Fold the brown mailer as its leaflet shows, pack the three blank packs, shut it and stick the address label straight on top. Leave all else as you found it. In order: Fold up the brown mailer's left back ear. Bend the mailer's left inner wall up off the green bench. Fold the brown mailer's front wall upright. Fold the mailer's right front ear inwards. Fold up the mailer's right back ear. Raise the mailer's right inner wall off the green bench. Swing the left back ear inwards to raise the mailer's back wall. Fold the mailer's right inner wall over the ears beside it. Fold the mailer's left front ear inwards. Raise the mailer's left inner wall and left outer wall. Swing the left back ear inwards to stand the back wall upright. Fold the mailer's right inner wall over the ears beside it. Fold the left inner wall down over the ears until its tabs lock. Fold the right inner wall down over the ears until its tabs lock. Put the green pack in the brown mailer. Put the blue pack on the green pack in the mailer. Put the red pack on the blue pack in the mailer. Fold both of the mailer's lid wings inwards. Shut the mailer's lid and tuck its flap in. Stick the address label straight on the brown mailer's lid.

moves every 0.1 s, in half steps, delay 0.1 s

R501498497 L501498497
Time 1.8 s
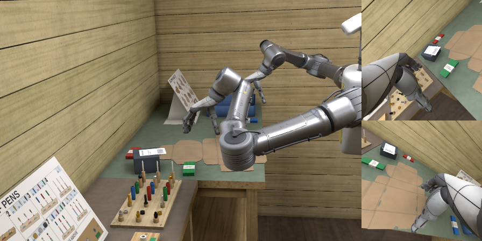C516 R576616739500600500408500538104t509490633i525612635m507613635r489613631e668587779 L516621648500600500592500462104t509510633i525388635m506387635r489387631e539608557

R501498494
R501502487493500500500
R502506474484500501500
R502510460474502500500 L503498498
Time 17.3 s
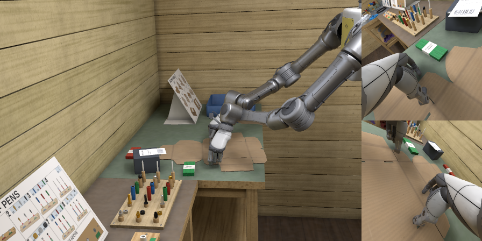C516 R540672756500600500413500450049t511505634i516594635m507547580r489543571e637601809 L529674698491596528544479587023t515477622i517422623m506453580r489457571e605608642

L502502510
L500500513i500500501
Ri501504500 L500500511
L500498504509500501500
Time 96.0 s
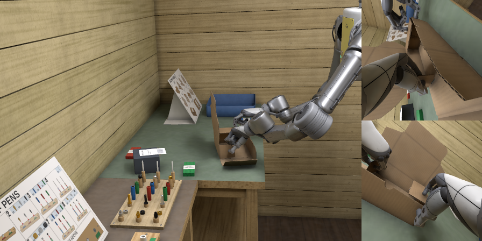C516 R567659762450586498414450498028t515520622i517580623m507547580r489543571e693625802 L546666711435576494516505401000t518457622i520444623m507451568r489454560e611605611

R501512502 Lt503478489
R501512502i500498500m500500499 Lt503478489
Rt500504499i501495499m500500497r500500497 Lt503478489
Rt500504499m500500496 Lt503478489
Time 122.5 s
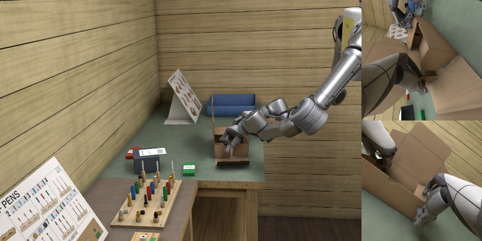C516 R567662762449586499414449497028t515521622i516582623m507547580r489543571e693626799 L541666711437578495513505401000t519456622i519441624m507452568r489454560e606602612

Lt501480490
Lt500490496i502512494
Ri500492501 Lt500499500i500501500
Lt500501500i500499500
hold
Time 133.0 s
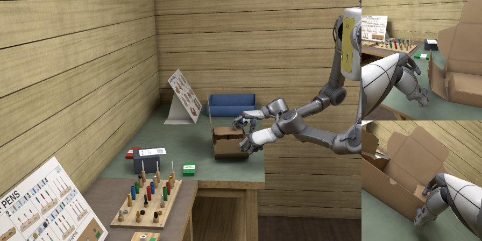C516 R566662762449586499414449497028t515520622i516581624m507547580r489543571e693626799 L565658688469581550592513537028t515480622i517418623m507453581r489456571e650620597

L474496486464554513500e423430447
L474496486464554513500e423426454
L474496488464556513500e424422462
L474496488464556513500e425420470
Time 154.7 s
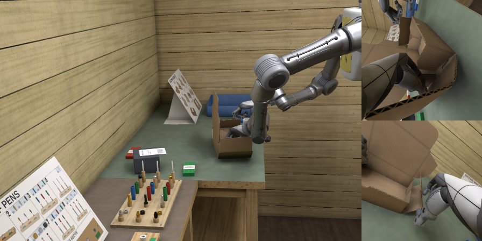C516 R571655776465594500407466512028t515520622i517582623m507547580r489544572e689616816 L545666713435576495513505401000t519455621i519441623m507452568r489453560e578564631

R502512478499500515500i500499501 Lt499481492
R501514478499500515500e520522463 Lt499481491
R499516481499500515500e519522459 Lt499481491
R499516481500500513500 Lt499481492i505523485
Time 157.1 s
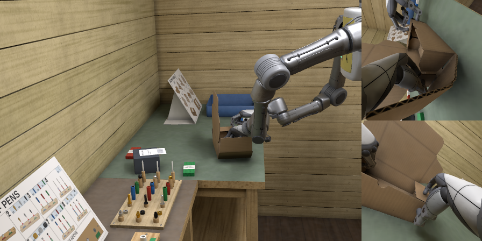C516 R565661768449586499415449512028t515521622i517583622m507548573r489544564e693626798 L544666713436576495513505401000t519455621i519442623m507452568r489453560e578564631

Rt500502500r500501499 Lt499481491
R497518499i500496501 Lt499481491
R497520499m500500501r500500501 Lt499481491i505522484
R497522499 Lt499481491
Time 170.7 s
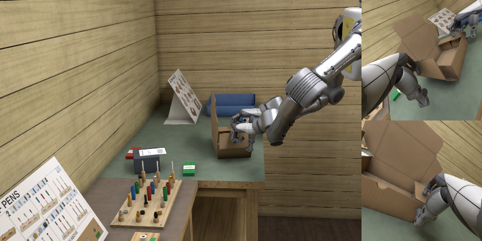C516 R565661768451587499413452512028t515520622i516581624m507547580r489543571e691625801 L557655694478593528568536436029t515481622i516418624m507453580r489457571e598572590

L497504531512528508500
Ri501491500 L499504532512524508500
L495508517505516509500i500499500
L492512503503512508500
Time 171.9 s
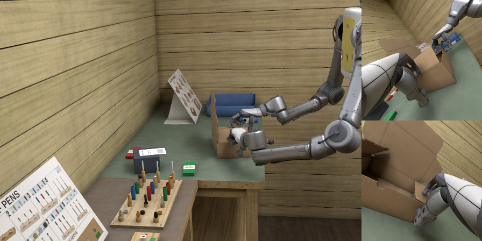C516 R565661768451587499413452512028t515520622i517581623m507547580r489543571e691625801 L554660705478581555525559423029t515481622i516417623m507453580r489457571e636621610

hold
L494500524t501497500i500500501
L487490556500500500500t501494500
L487492564500504500500t501491500
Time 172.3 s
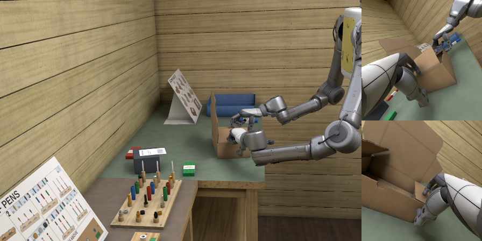C516 R565661768451587500413452512028t515520622i516581624m507547580r489543571e691625801 L553660706477580555526559424027t515480622i517420622m507453580r489457571e636621611

L496500548499508503500t500499500i499496504
L501510521496508506500t500494499i501511499m500500498r500500498
Ri501492500 L504506505496510508500t500495498i502513497m500500497r500500497
L504508499496510506500t500498500i501506499m500500496r500500497
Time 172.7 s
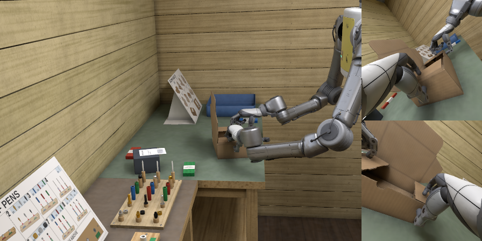C516 R565661768451587499413452512027t515520622i517580623m507547580r489543571e691625801 L552659715478580556521560423020t516475622i517422623m507453580r489457571e632621616

L502508499493510505500t500497500i500503500r500499498
L502508499493508505500t499498500
L502510499t499499500i500503500
Ri501492501 L500508500498502501500t499500500
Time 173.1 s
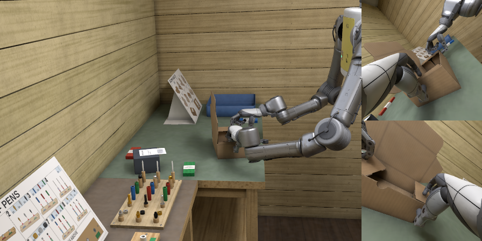C516 R565661768451587499413452512028t515520622i517581623m507547580r489543571e691625801 L553661714479581555513558419015t516471621i518426623m507453576r489456567e630620616

Lt499500500
Lt499500500
Lt499500500
Lt499500500
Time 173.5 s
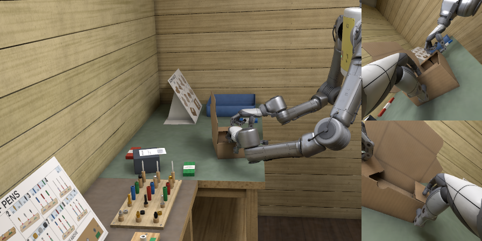C516 R565661768451587499413452512028t515520622i517581623m507547580r489543571e691625801 L553662714479581555512558419015t516471621i518427623m507453576r489456567e630620617

Lt499500500
Ri501492501 Lt499500500
Lt499500500
Lt499500500
Lt499500500
Lt499500500
Lt499500500
Lt499500500
Lt499500500
Lt499500500
Lt499500500
Lt499500500
Lt499500500
Ri501492502 Lt499500500
Lt499500500
Lt500497499i501505499
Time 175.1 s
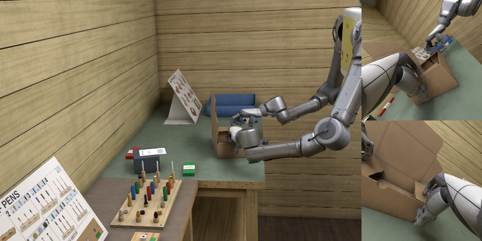C516 R565661768451587499413452512028t515520622i517581623m507547580r489543571e691625801 L553662714479581554512557419015t516471622i518427623m507453576r489456567e630620617

hold
Lt500498500i501505499
Ri501492501 Lt500498500
Lt500498500
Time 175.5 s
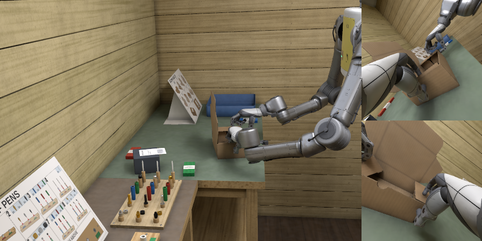C516 R565661768451587499413452512028t515520622i516581624m507547580r489543571e691625801 L553662714479581554512557419013t516470621i518428623m507453576r489456567e630620617

Lt500498500
L501502502t500498500
Ri501492500 L500506500t500498500
L499510498t500498500
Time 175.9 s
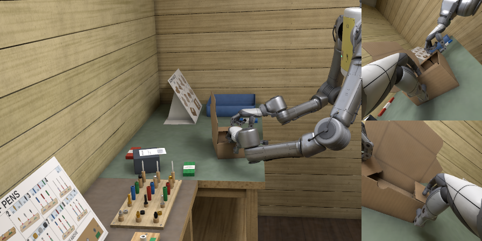C516 R565661768451587499413452512028t515520622i516581624m507547580r489543571e691625801 L553662714479581554512557419013t516470621i518428623m507453576r489456567e630620617

L501514497
L500516496
L500518496t500497499i501506499
L501520497t500496499i501507499r500500499
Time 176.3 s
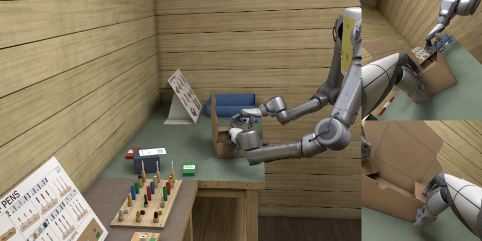C516 R565661768451587499413452512028t515520622i516581623m507547580r489543571e691625801 L553663713479581555512558419011t517469621i518429622m507452575r489456567e630621617

Lt500496499i501508498m500501500
Lt500496499
Lt500496499i501509497m500501499r500500499
L499516498t500495499
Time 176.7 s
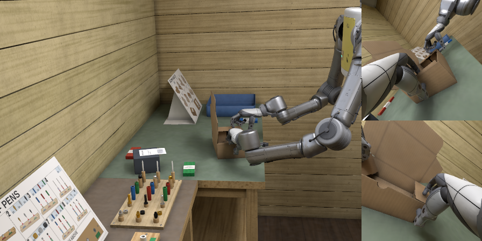C516 R565661768451587499413452512028t515520622i516581623m507547580r489543571e691625801 L553663713478581555511558419010t517467621i518430623m507452574r489456566e630621617

Lt500494499i502510497
Lt500494498i502511496m500501499r500499499
Ri501491500 Lt500492498i502513496
Lt500492498i502514495m500501499
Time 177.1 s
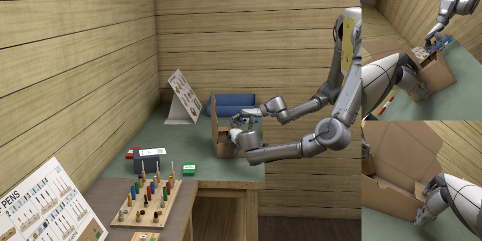C516 R565661768451587499413452512028t515520622i516581623m507547580r489543571e691625801 L552664713478581554511557419007t517465620i518431623m507451573r489455565e630621617

Lt500491498i502514495r500500499
Lt500490498i502515494m500501499
L502514499t500489497m500501498r500500499
L500518500497500499500t500489497i503516493
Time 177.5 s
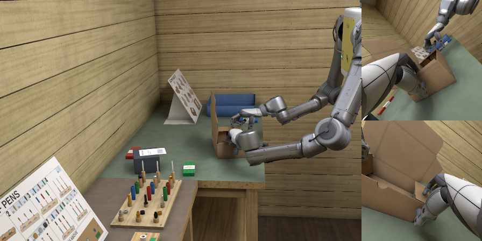C516 R565661768451587499413452512028t515520622i517581623m507547580r489543571e691625801 L552664713478581554512557419005t518463620i518432623m507451573r489455564e630621617

L501522502492500496500t500489497i503517492r500500499
L501524502485502495500t500488497i503518492m500501499
L501526502478502493500t501487496r500499499
L501528504473502491500t501487495i504518491m500501499
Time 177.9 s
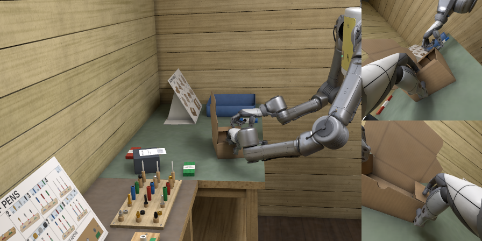C516 R565661768451587499413452512028t515520622i516582624m507547580r489543571e691625801 L552664713480585548511551415004t518462620i518433623m507450570r489455563e627618616

Ri502490500 L501528504472502489500t501486495i504518491r499499499
L501530502472502489500t501484494i503519491e449462500
L501530502472502489500t501483494i501517491m500502501r500500499e451464505
L501532502475502490500t501482494i499516491r500500499
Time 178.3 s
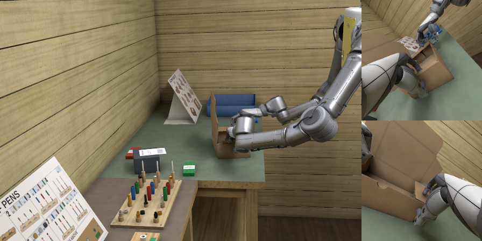C516 R565661768451587499413452512028t515520622i517582624m507547580r489543571e691625800 L552665713485594530512532406001t518461620i524440622m507450567r489454562e615609612

L502532499483500494500t501482494i500517490r500500499
Ri501489499 L501534497494500496500t501482494m500501502r500500499
L501536497t501482494
Lt501482494m500501502
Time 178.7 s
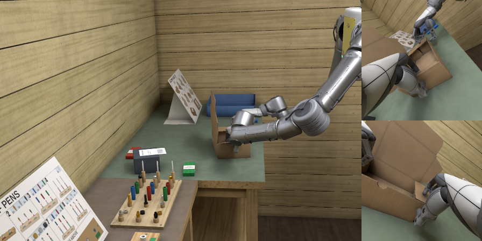C516 R565661768451587499413452512028t515520622i516582624m507547580r489543571e691625800 L553665713488597522512524404000t518461619i519440622m507450566r489454561e608603612

Lt501482494
Lt501482494
Ri502488499 Lt501482494
Lt501482494
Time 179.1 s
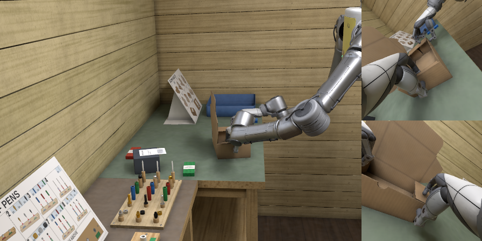C516 R565661768451587499413452512028t515520622i516582624m507547580r489543571e691625801 L553665713488597522512523404000t518461619i519440622m507450566r489454561e608603612

L501532497497500497500t501482494
L501528497499500498500t501482494
L501522497508500497500t501482494
L501516497517500500500t501482494
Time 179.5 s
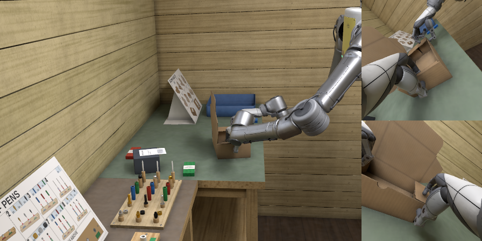C516 R565661768451587499413452512028t515520622i517581623m507547580r489543571e691625801 L553665713488597522512524404000t518461619i519440622m507450566r489454561e607602612

L503512497525498504500t501482494
L503508497527496505500t501482494
L501506497528496507500t501482494
L501504497525496506500t501483494
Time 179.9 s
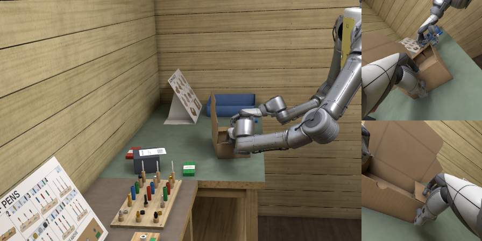C516 R565661768451587499413452512027t515520622i517581623m507547580r489543571e691625801 L553665713485591538512539409001t518461620i519438623m507451568r489454561e617610612

L500502500516496503500t501484495i504518489
L498500501t501484495
L499498503503498501500t501484496
L499502503t501485496
L498512501t501485496i504518489
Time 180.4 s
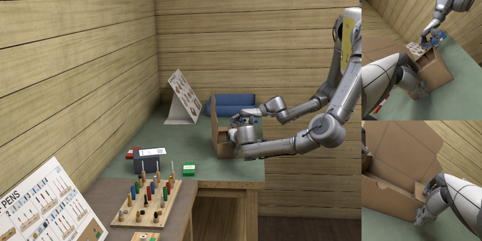C516 R565661768451587499413452512028t515520622i517581623m507547580r489543571e691625801 L553665713482588545512547413001t518461620i519438624m507451568r489454561e624616614

L499518503497498499500t501485496
Ri501489500 L499518503487500494500t501485496i504518488
Ri501489500 L500520504478502491500t501484496
L498522505473502491500t501484496i504518489
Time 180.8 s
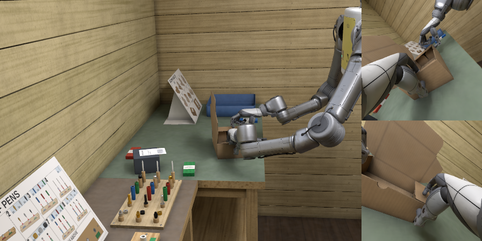C516 R565661768451587499413452512028t515520622i516581623m507547580r489543571e691625801 L553665713484589542512544411000t518461619i519438624m507451566r489454561e621614613

L499524503474500493500t501485495i504517489
L499526503476500494500t501486495i504516490
L499530503481500494500t500487496i503515491
L498532501490500497500t501488496i503514492
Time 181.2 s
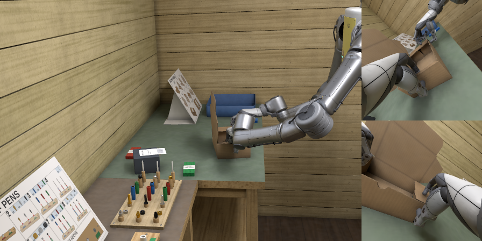C516 R565661767451587499413452512028t515520622i516582624m507547580r489543571e691625801 L553665713487596525512527404000t518460620i519438623m507451564r489454561e609604611

Ri502488499 L499534498499500496500t501488496
Lt501488496
Lt501488496
Ri502488498 Lt500488496
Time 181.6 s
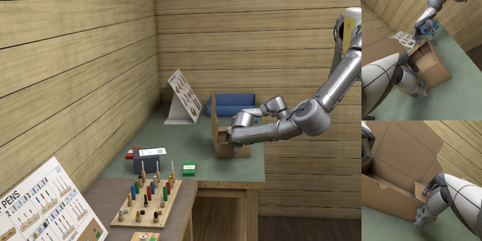C516 R565661768451587499413452512028t515520622i516582624m507547580r489543571e691625801 L553665713488596523513525404000t518460620i519439623m507451564r489454561e608603611

Lt500488496
Lt500493498i501508496m500500502
Lt500499500i500502500m500500501
Lt500501500i500499500
Lm500500501
Lt500501500i500499500
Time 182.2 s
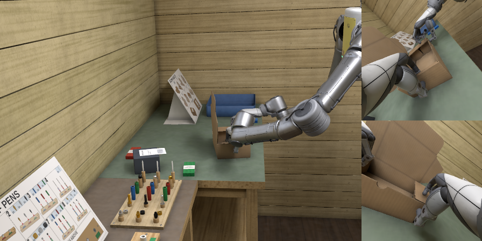C516 R565661768451587499413452512027t515520622i517580623m507547580r489543571e691625801 L553666713488596523512525404001t518462620i519438623m507451563r489454561e608603612

Ri501490500 Li500498500
Lt499504500i499495500m500501502r500500501
Ri501490501 Lt499508501i499492500m500502508r500502505
Ri501491501 Lt499508502i499494501m500502515r500503507
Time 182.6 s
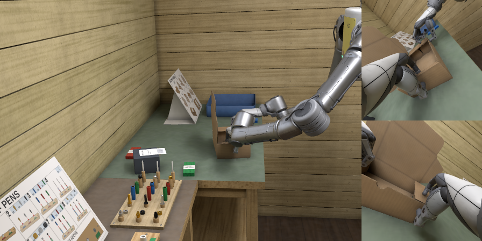C516 R565661768451587499413452512027t515520622i517580622m507547580r489543571e691625801 L553666713487596523512525404006t517465620i519434623m507451562r489454561e608603612

Lt499504502m500501517r500502507
Lt500500501i500499501m499498521r500500505
Ri501491500 Lt500499500i500499500m499496519r500500503
hold
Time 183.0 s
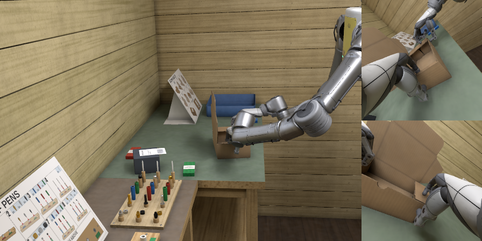C516 R566660767451587500413452512028t515520622i517580624m507547580r489543571e691625801 L553665712487596524513526404012t516470622i518429624m507455571r489456570e608603611

Ri501491500 Lm499496517r500500501
L498536507m499496518
Lm499495519
Ri501492500 Lm499494519
Lm499493519
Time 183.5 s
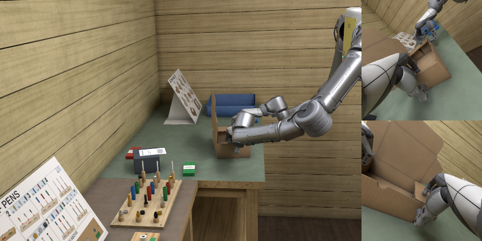C516 R566660767451587500413452512028t515520622i517580624m507547580r489543571e691625801 L553665711487596524513526404011t516470622i518429624m507456575r489456571e609603610

Lm499492519
Lm500491519
Ri501492499 Lm500490519
hold
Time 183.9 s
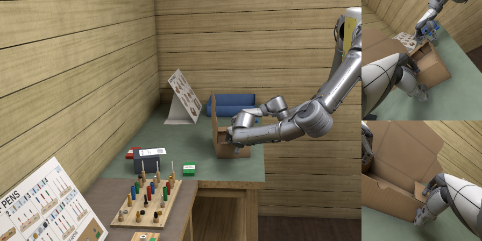C516 R566660767451587500413452512028t515520622i516581624m507547580r489543571e691625801 L553665711487596525513527404011t516470622i518429624m507457577r489456571e609603610

Lm498489518
hold
hold
Ri501492500 Lt501497500m498496508
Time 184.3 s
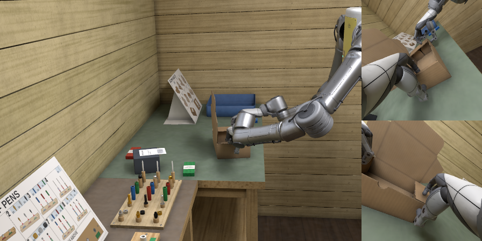C516 R566661767452587500413452512028t515520622i517581623m507547580r489543571e691625801 L553665711486596525513527405012t516470622i518428624m508455578r489456571e609603610

Lt501494500m499498504
Lm499498503
Lt501495500
Lt501495500m499499508
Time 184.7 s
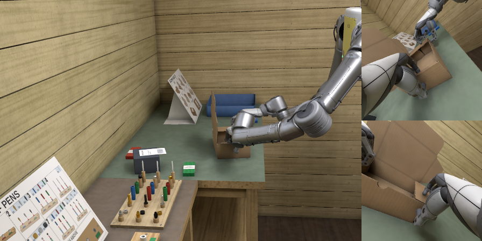C516 R566661767452587499413452512027t515520622i517580623m507547580r489543571e691625801 L553665712487596525513526404007t517465622i518428624m507454571r489456571e609603611

Lt500499500i500501500
Ri501493501 Lt500493497i501509497m500499508r500500499
Lt501486494i503517493m500499505r500500497
Lt502479491i504521490m500499503
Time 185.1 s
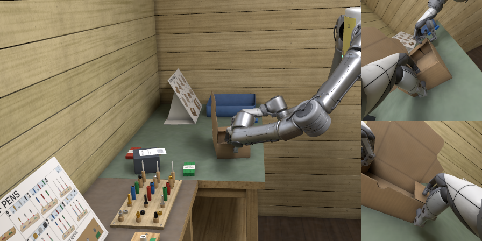C516 R566661767451587499413452512027t515520622i517580623m507547580r489543571e691625801 L553665712487596524513525404000t518459621i519434622m507453570r489456570e608603611

Lt502480492m500499501r500500497
Lt502479492i503516492m500500501r500500497
Ri501493501 Lt502480492m500501500r500500497
L502532499t502480492m500501500r500499497
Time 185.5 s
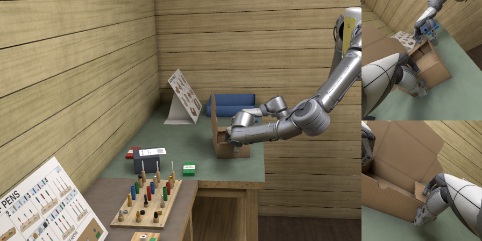C516 R565661768451587499413452512028t515520622i517581623m507547580r489543571e691625801 L552665713488597523513524404000t518459621i520437621m507451568r489456566e608602611

L502530499t502480492r500499497
Lt502481492m500501500r500499497
Lt502481492r500499497
Lt502481492
Lt502480492r500499498
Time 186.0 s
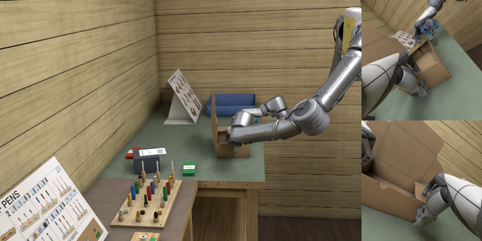C516 R565661768451587499413452512028t515520622i517581623m507547580r489543571e691625801 L552665713488597522513524404000t518459620i521437621m507449567r489455561e607602611

Lt502480492r500499499
Lt502480492
Lt502480492
Lt502480492
L502530499497500497500t502480492
L502526499499500498500t502480492
L502520499508500499500t502480492
